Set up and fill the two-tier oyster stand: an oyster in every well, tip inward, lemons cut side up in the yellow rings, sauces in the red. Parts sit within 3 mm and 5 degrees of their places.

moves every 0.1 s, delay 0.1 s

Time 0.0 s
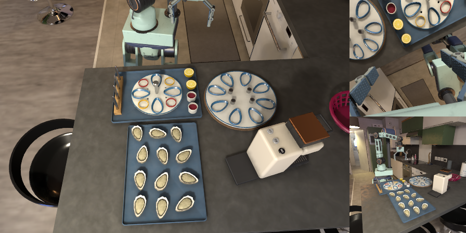C558 R515665467499600500401499515138e455583530

hold
R500497500
R500490500e500491500
R500482500e500482500
R500478500e500478500
R500480500e500479500
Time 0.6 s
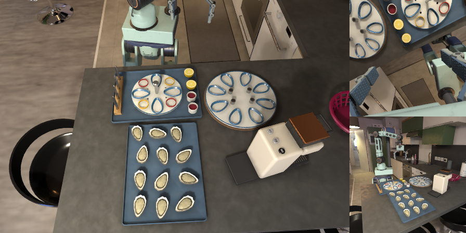C558 R515660467499600500401499515138e455579530

R500485500e500482500
Re500490500
hold
hold
hold
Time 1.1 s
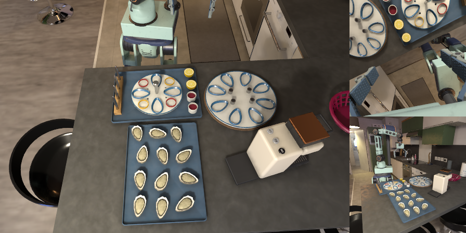C558 R515655467499600500401499515138e455572530

R500499500
hold
B505504505
B513512515
B521521525
B527527532
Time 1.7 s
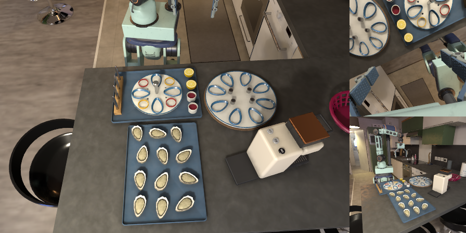C558 R517654466499600499401499513138e456572527

B531531537
B533532538
B531530536
B526525531
B519519523
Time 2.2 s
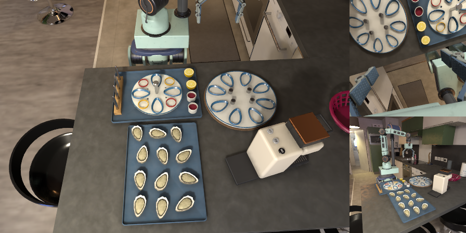C558 R543655455499600500400499498138e472572509

B511511513
hold
hold
B495496494
B493495492
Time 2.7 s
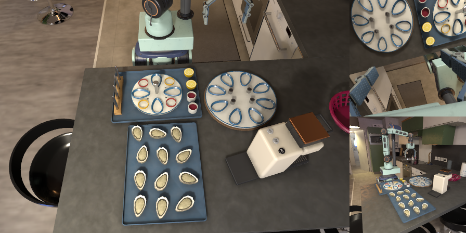C558 R547655454499600500400499496138e477572504

hold
R500500500
hold
hold
hold
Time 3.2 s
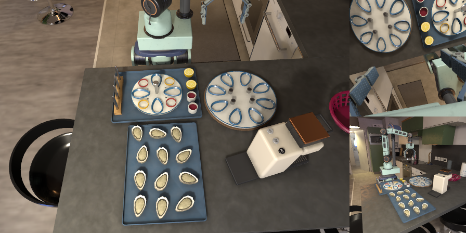C558 R546655455499600500400499497138e475572506

hold
hold
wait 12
R494505493501494500500
R487511485502487500460
R479517475503479500460
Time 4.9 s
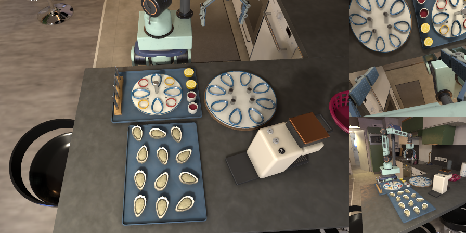C558 R544656453499600501400499491138e475572505

R472522468503473501460
R465525461503469502460
R461526458503467502460
R458526456503467503460
R458526455503467503472
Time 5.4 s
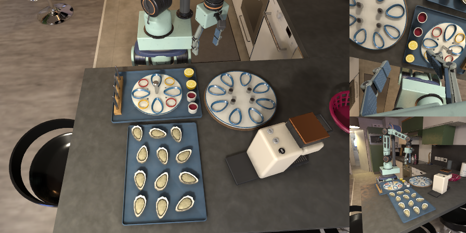C558 R527669434495600507419500441080e481572499

R459525454502468504500
R459524453501469504500
R459523452500470504500
R461523451500471504500
R462523449500471504500
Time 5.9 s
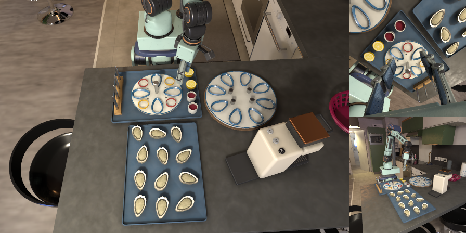C558 R504682409485599506465500406060e492576483

R463522447499471505500
R466521446498472505500
R468521445498473504500
R469521443498473504500
R471521442498473504500e498522464
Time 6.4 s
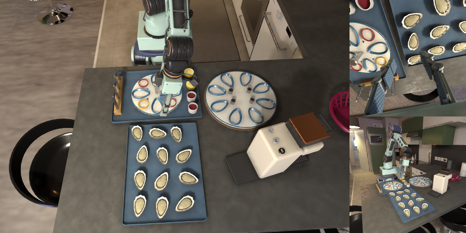C558 R485694380477597497516501401060e496584463

R473520441497473504500e495524464
R476520440496473504500e490525465
R479521439496472503500e485527466
R482521439496472503500e482529466
R484521437496472503500e479533467
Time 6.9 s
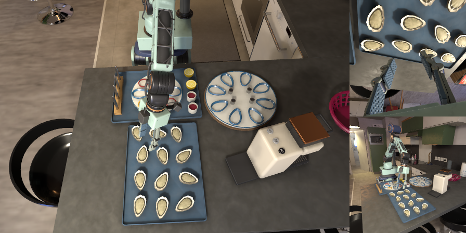C558 R471706349476596483562501421060e492598442

R486521437495472502500e477537468
R489521436495471502500e474542469
R493521437494471502500
R496520441494473501500
R498518448495475501500
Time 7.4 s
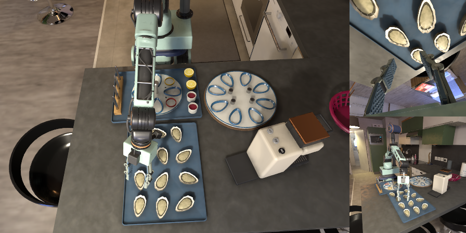C558 R464718316486593467593501462060e479621424

R499513460495480500500
R501510472496487500500
R502503485497494500500
hold
hold
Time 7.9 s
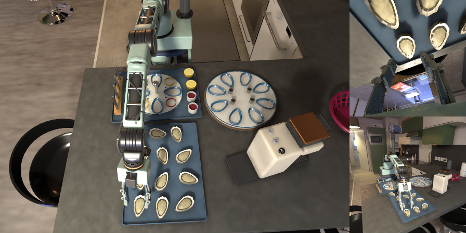C558 R464724301494592460599501487060e472646416

hold
R500500500
hold
R501506501
R502516502500499499500
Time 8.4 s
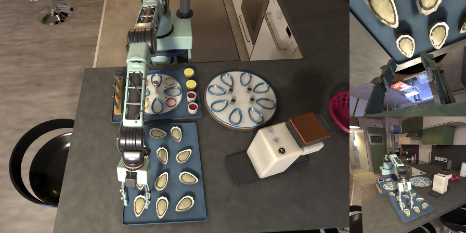C558 R464723301494591459599500487060e472645416

R502522503
R501522502
R501517500
R501510500
R500504500
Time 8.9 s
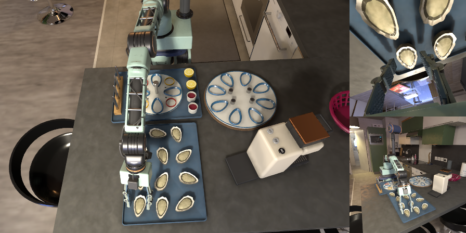C558 R465733302495591460599500488060e471648415

R500500500
R500500500500500500480
hold
hold
hold
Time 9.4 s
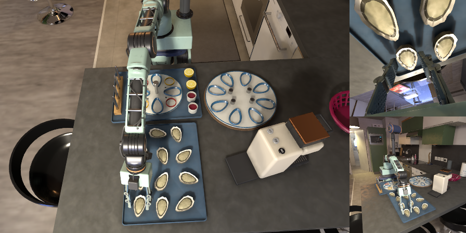C558 R465734302495591459599500488046e471648415

hold
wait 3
R501488501
R503474503
R512464515500501500500
R522466528501501500500
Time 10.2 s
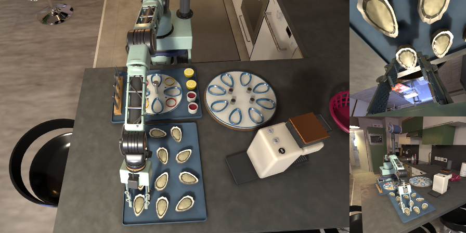C558 R465729302495591459599500488043e471644416

R532475541501502500500
R537489548501502500500
R540498552501502500500
R541501553502502500500
R542502553502502500500
